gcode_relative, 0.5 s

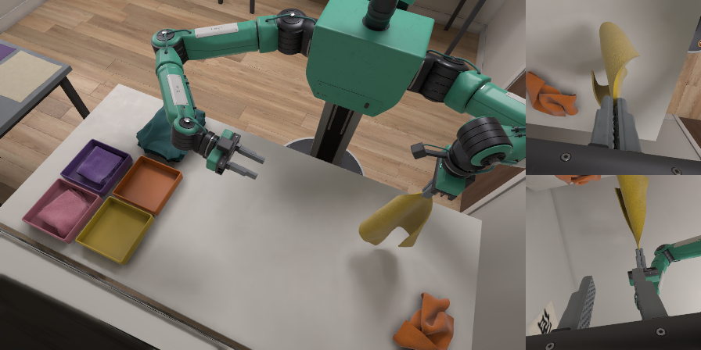R 576 -147 341, -3 98 -18, -100 -3 0, 41. L 485 272 382, 0 0 -100, -100 0 0, 3. Base. Camera 977 18 1049, -47 -17 -86, -40 91 4

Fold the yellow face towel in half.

T1 G91 G1 X-1.0 Y13.8 Z4.0 A1.4 B0.0 C-0.4 S41.1
T2 G91 G1 X24.8 Y-53.2 Z8.8 A0.0 B0.0 C0.0 S3.3
